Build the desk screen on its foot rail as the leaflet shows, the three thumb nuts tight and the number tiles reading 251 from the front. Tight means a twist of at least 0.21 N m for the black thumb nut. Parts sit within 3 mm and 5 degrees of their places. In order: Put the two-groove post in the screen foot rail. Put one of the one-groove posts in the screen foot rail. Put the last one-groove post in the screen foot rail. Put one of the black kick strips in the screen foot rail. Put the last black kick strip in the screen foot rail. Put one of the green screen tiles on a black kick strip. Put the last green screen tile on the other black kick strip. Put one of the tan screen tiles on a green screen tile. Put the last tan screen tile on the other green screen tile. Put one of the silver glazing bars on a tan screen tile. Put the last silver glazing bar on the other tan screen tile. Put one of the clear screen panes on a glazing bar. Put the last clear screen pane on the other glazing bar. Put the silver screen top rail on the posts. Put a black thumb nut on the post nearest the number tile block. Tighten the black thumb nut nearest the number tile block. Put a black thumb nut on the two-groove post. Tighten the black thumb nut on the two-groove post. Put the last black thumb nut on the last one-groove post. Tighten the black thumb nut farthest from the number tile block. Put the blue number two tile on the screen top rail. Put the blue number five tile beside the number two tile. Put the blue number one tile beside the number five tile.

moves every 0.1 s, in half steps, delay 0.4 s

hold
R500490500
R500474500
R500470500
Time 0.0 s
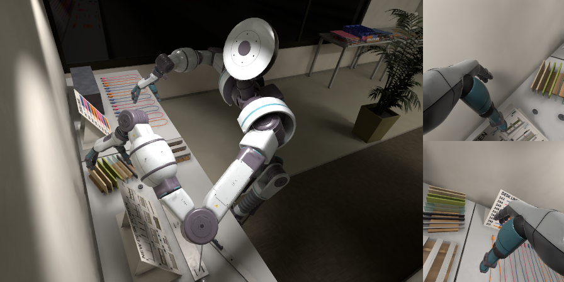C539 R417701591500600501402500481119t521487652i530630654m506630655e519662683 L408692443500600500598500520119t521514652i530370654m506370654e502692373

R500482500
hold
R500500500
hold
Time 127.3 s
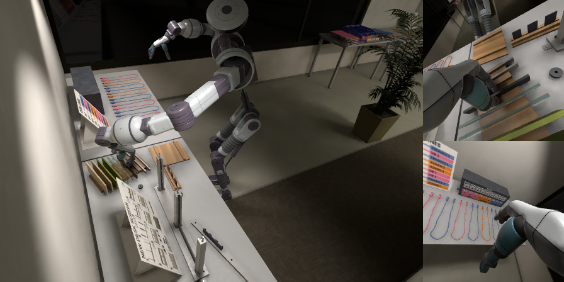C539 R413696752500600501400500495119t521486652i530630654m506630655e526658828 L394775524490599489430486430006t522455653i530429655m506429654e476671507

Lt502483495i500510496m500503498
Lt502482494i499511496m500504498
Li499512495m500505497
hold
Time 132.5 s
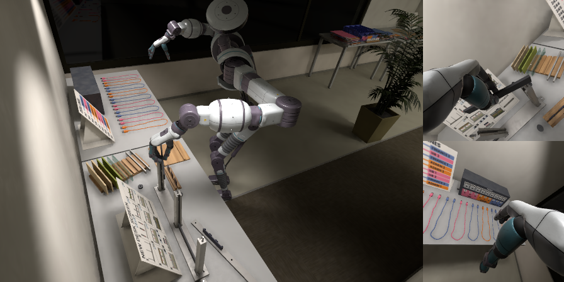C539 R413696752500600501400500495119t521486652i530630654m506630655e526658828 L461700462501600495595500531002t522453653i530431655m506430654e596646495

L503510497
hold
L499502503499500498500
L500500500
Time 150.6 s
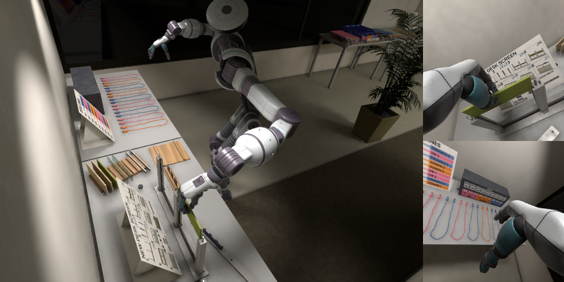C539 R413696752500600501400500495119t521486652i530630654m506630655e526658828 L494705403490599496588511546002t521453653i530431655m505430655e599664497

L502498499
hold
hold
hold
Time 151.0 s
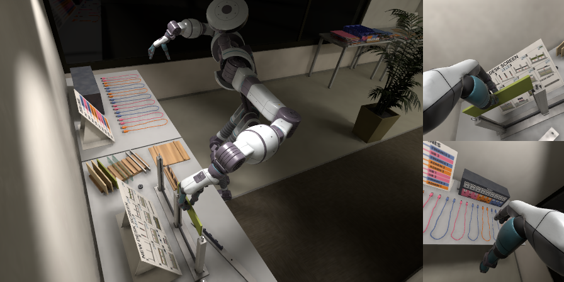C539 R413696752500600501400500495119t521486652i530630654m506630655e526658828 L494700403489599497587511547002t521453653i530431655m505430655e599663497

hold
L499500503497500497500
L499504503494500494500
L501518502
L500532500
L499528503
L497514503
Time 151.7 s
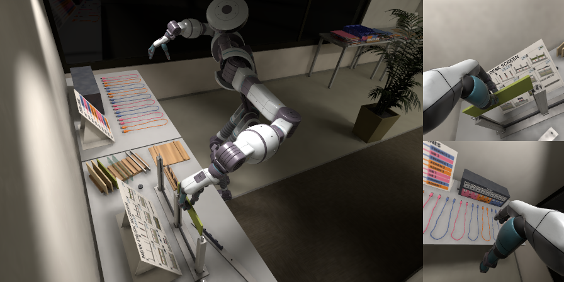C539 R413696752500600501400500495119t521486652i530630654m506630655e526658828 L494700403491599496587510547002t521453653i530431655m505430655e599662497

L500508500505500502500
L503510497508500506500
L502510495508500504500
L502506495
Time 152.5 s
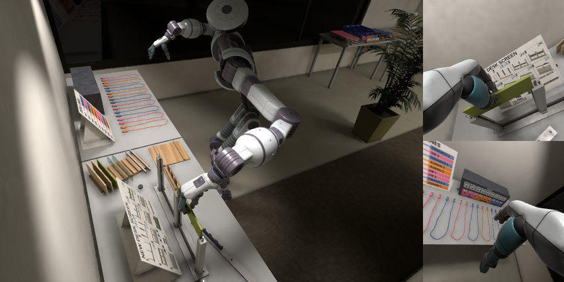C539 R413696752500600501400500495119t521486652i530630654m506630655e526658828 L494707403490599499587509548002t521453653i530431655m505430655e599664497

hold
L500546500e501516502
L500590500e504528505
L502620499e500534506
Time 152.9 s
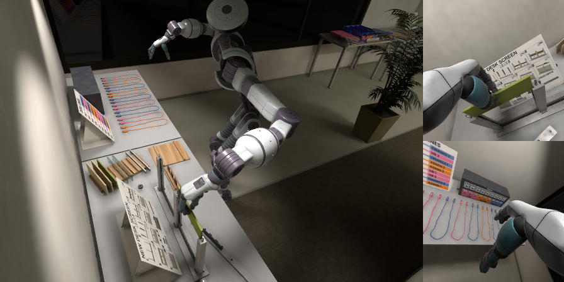C539 R413696752500600501400500495119t521486652i530630654m506630655e526658828 L494707403490599499587509548002t521453653i530431655m505430655e599664497

L502618499e498534505
L503618501501498502500
L501616502
L501618502
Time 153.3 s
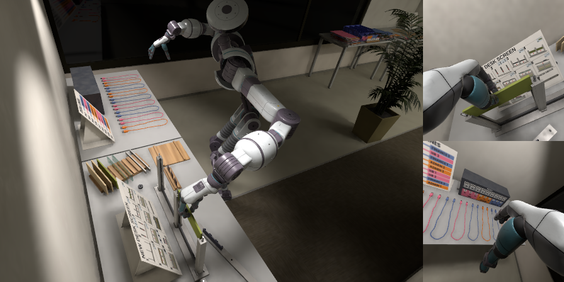C539 R413696752500600500400500495119t521486652i530630654m506630655e526659828 L494719403490600499587509548002t521453653i530431655m505430655e599668497

L500610500498500501500e484544502
L500580500e488534502
L500546500e495520504
L500522500
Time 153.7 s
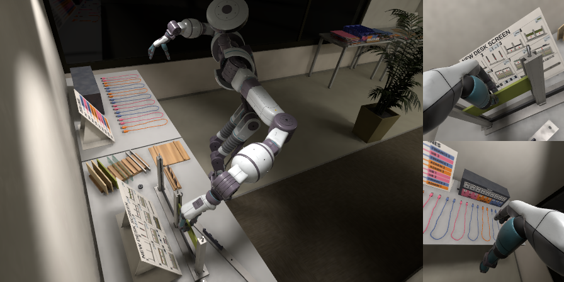C539 R413696752500600501400500495119t521486652i530630654m506630655e526658828 L495742403490599499587509548002t521453653i530431655m505430655e597675497

L503518501
L501514502
hold
hold
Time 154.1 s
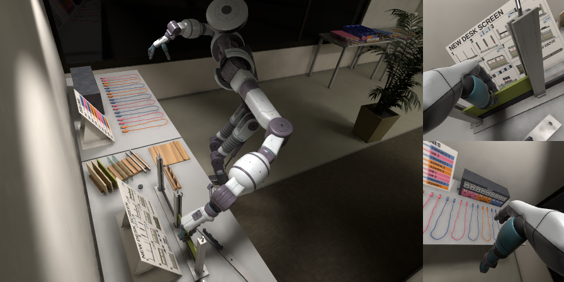C539 R413696752500600501400500495119t521486652i530630654m506630655e526658828 L494757403489599499587510548002t521453653i530431655m505430655e595680498

Lt501487496i500510497m501505498
Lt500495499i500503499m500502499
Lt500501500i500499500m500499500
L500504500
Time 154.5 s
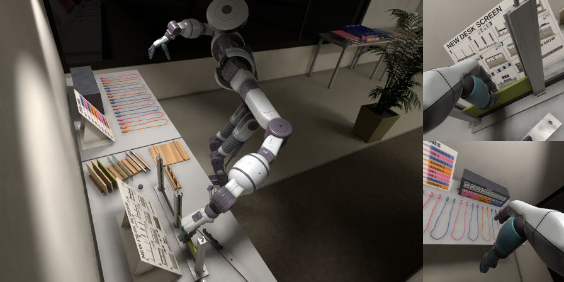C539 R413696752500600500400500495119t521486652i530630654m506630655e526658828 L495759403489599498587510548002t521453653i530431655m505430655e594680498

Li500499500m500499500
Lt500501500i500499500m500499500
Lt500503500i500497500m500497500
Lt500505500i500495500m500496500
Lt501503500
Lt501501500i500498500m500499500
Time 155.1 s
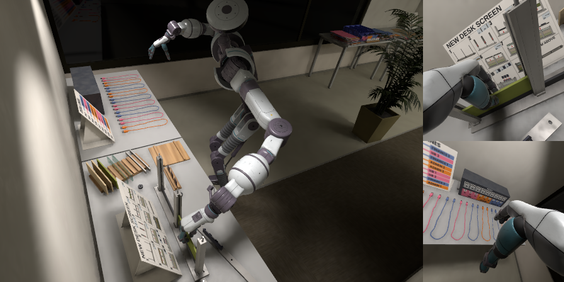C539 R413696752500600501400500495119t521486652i530630654m506630655e526658828 L495759403489599499587510548006t521455654i530429655m505429655e594680498

hold
hold
L495454504
L487410511
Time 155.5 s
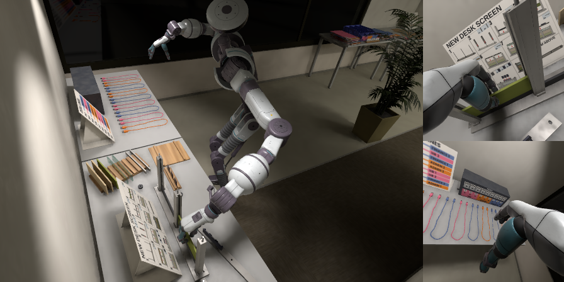C539 R413696752500600501400500495119t521486652i530630654m506630655e526658828 L495759403489599499587510548014t521459654i530425655m505425655e594680498

L471388525498498501500
L460396537e520458502
L450402543498496501500
L446404545
L446406545501496502500
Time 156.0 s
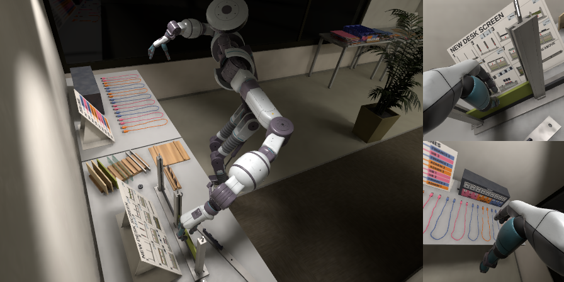C539 R413696751500600501400500495119t521486652i530630654m506630655e526658828 L493748405489599498587510548014t521459654i530425655m505425655e597674498

L444406545501496502500e499474496
L440416551499496503500e491478493
L432432558499496503500e483480489
L422466566498496501500e476486487
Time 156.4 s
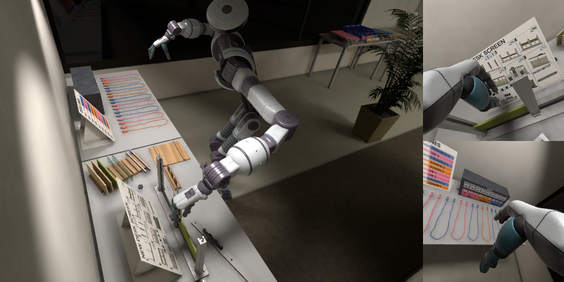C539 R413696752500600501400500495119t521486652i530630654m506630655e526658828 L483728413489599497586511550014t521459654i530425655m505425655e599665497

L412494569499494503500
L408516575499494503500
L408516575499494503500e459492481
L409518577497494503500e448498478
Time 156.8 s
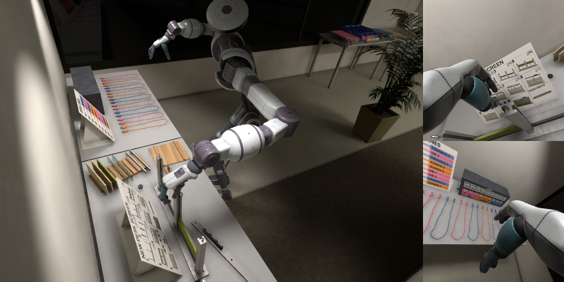C539 R413696752500600501400500495119t521486652i530630654m506630655e526658828 L470712424487599496584513553014t521459654i530425655m505425655e597661495

L408516575497494503500e443496478
L410522576498494501500e439494477
L408514575497494503500e432492477
L408516575497494503500e424490476
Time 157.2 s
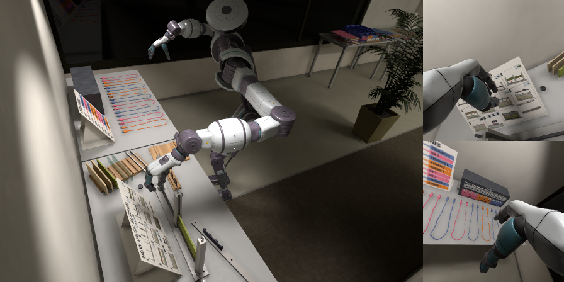C539 R413696752500600501400500495119t521486652i530630654m506630655e526657828 L452714438486599494581515557014t521459654i530425655m505425655e588660491

L410520575497494503500e418488478
L412526574497494503500e413486482
L414536573498494501500e405484485
L415546571498494501500e399486489
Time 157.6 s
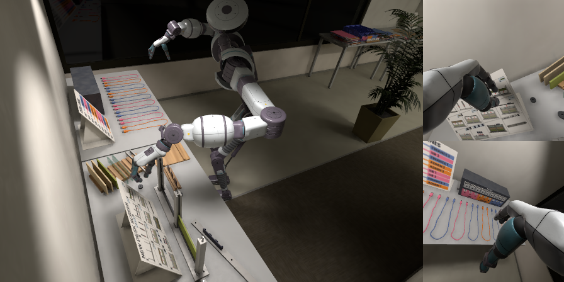C539 R413696752500600501400500495119t521486652i530630654m506630655e526658828 L433718453485598491578518560014t521459654i530425655m505425655e574658487

L415552566497494503500
L419560565497496503500
L420560567497496503500
L420558567496494501500
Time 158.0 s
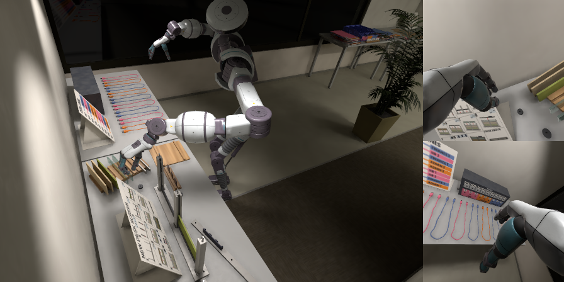C539 R413696752500600501400500495119t521486652i530630654m506630655e526658828 L415723468484598489575519563014t521459654i530425655m505425655e555656483

L420558567498494501500
L420558567499494503500
L420558567497494503500e378502527
L420560569e378504533
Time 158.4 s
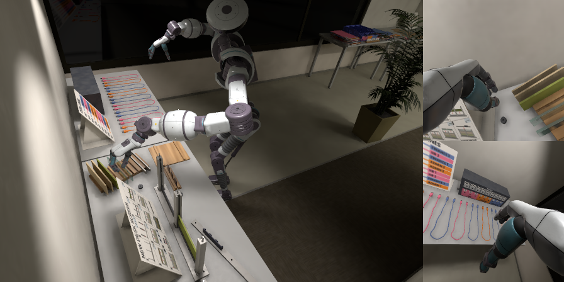C539 R413696752500600501400500495119t521486652i530630654m506630655e526658828 L399735481483598487573522565014t521459654i530425655m505425655e533653483

L423556564496496501500
L445544547
L468526528
L488512508499498503500
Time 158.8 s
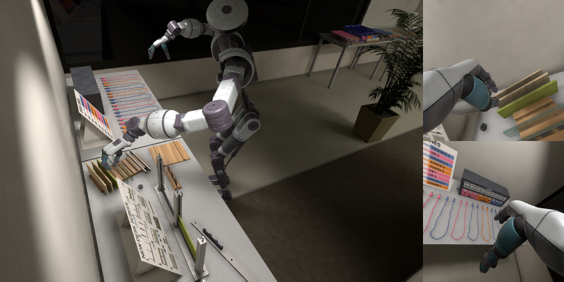C539 R413696752500600501400500495119t521486652i530630654m506630655e526658828 L382747494482597485570523568014t521459654i530425655m505425655e508653489

L497506503
hold
hold
hold
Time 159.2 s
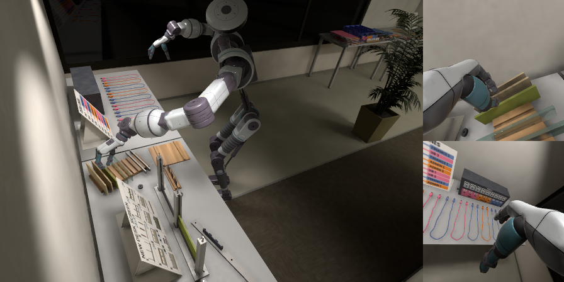C539 R412697752500600501400500495119t521486652i530630654m506630655e526658828 L372755502482597483569524569014t521459654i530425655m505425655e496656493

L507522508
L515542514499502498500
L512552509
L498542501e486510507
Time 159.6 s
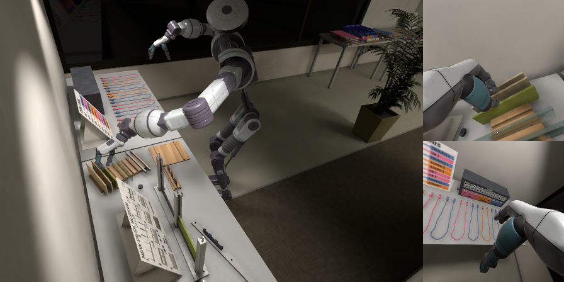C539 R413696752500600501400500495119t521486652i530630654m506630655e526659828 L372755503481597483568525569014t521459654i530425655m505425655e496656493

L494532496e484506508
L495520498
L499510496
hold
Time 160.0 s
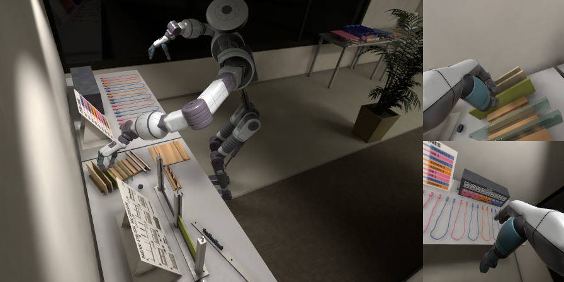C539 R413696752500600501400500495119t521486652i530630654m506630655e526659828 L374763504482597483569525568014t521459654i530425655m505425655e494659494

hold
hold
Lm501499500
Lt500495500i500505500m500504500
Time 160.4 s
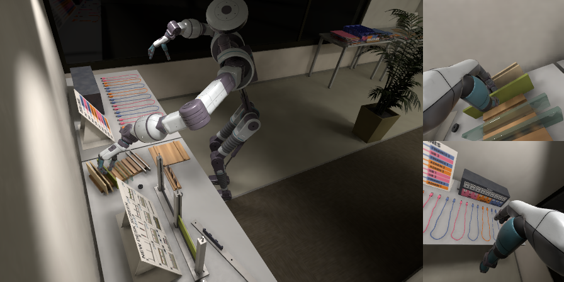C539 R413696752500600501400500495119t521486652i530630654m506630655e526659828 L373766504482597483569525568014t521459654i530425655m505426655e492660495

Lt500494500i500507500m500505500
Lt500494500i500507500m500505500
Li500507499
Lt501493498i500505498m500502499
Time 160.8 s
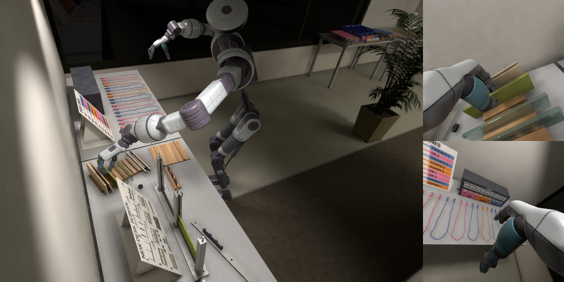C539 R413696752500600501400500495119t521486652i530630654m506630655e526659828 L373766503482597483569525568012t521458654i530426655m506426655e492660495

Lt501486495i500509496m500504498
Lt502481493i499511495m500505497
hold
Lt502481493i499513495m501506497
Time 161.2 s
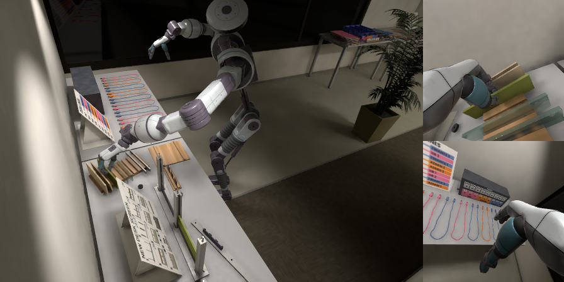C539 R413696752500600501400500495119t521486652i530630654m506630655e526659828 L373766503482597483569525568004t521455654i530431656m506430655e492660495

hold
Lt502482494
L500498500502500499500
L497492499510500492500
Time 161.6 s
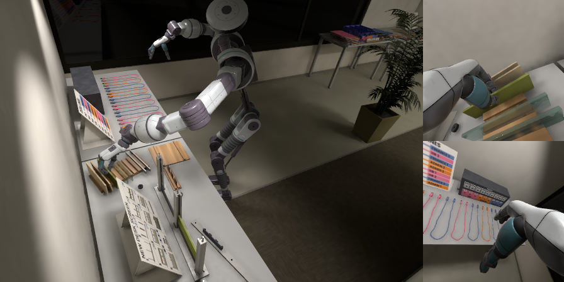C539 R413696752500600501400500495119t521486652i530630654m506630655e526659828 L373767503482597483569525568002t521453653i529431655m506430654e492660495

L497484497517500483500
L496478495523500475500
L498474494523500475500
L507448491517502483500e514468493
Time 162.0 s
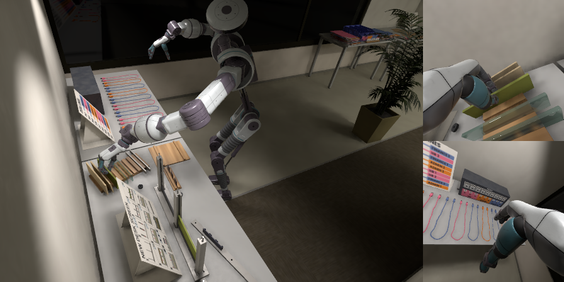C539 R413696752500600501400500495119t521486652i530630654m506630655e526659828 L373766504484598485569522569002t521454653i530431655m506431654e493659495

L523420488506504494500e544466480
L549410476500504500500e580470467
Re501506502 L573426468498506501500e601484462
L585436457498508501500e612492462
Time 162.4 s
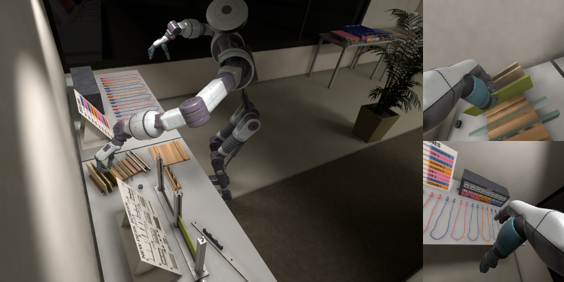C539 R412697752500600501400500495119t521486652i530630654m506630655e526658828 L374761503499600499571501570002t521454653i530432655m506431654e493655495

L586440457497508499500e614498468
L585436457497508499500
L587440458497508499500
L589442458498508501500
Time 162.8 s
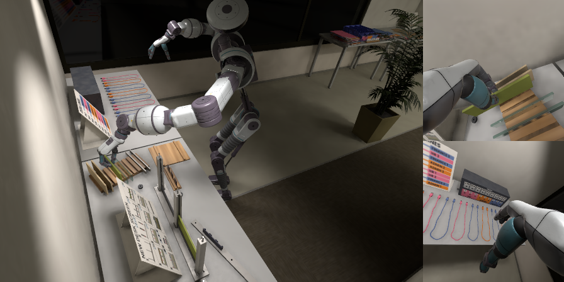C539 R413697752500600500400500495119t521486652i530630654m506630655e526659828 L386745497498600498574502567002t521454653i530432655m506431654e511650488

L587438458498508501500
L586440456497508499500
L585440457499508498500
L585440457500508500500
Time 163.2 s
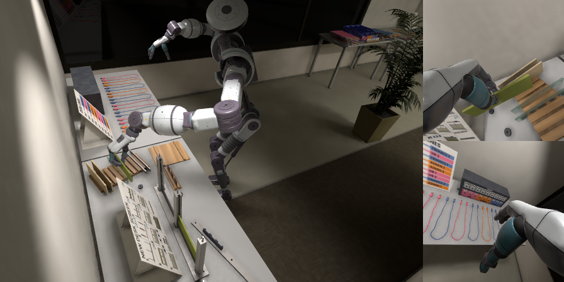C539 R413696752500600500400500495119t521486652i530630654m506630655e526658828 L403733489498600497578504563002t521454653i530432655m506431654e535652483

L587440458498508501500e605532516
L589440458498508501500e600536519
L587438458498508501500e593532522
L585440459497508499500e587528524
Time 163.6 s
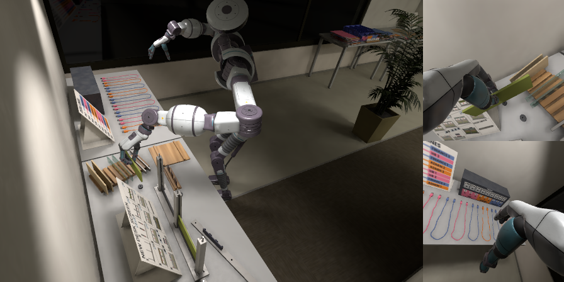C539 R413696752500600500400500495119t521486652i530630654m506630655e526658828 L421721481497600495581505558002t521454653i530432655m506431654e558656484

L585440459497508499500t503480493i500512496m500505498
L585440457498508501500
L586440456498508501500e572520530
L589446458498508501500e566524532
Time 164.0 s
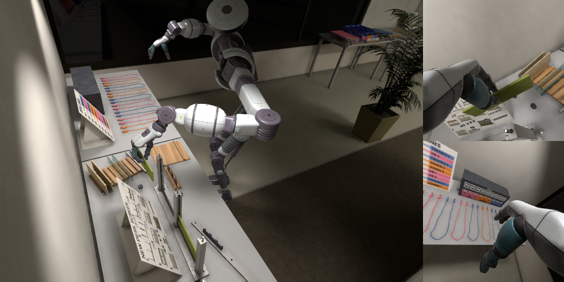C539 R413696752500600500400500495119t521486652i530630654m506630655e526658828 L438709472496600494584507554002t521454653i530432655m506431654e578663488

Re500502500 L587452458498508501500e562522531
L567472468499506498500e547512524
L541494479499504498500e524510515
L516504490e511504507
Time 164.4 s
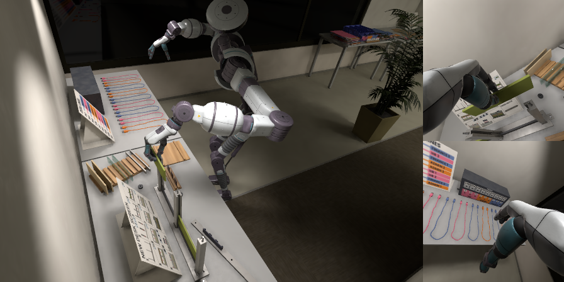C539 R413696752500600500400500495119t521486652i530630654m506630655e526658828 L456697464495600492587509548002t522454653i530432655m506431654e593668494

L502508495
hold
hold
hold
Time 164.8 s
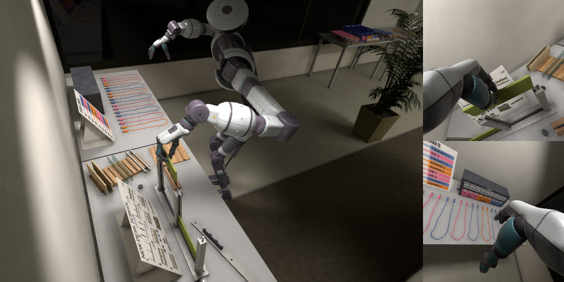C539 R413696752500600500400500495119t521486652i530630654m506630655e526658828 L466694459494599491589509545002t522454653i530432655m506431654e600670498

L500522500503498501500
L497546499505496502500
L499556496504496501500e504512505
L499546498
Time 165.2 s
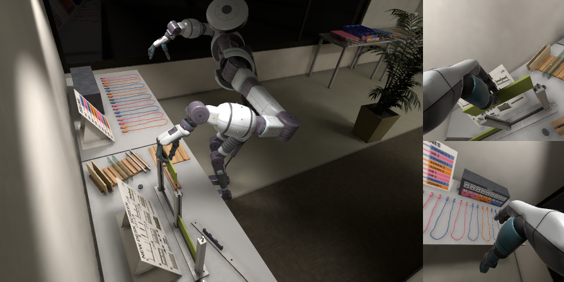C539 R413696752500600501400500495119t521486652i530630654m506630655e526658828 L466695459495600492589509545002t522454653i530432655m506431654e600670498

L498528501
L498514505503500501500
L499506503506500504500
L503510497508500506500
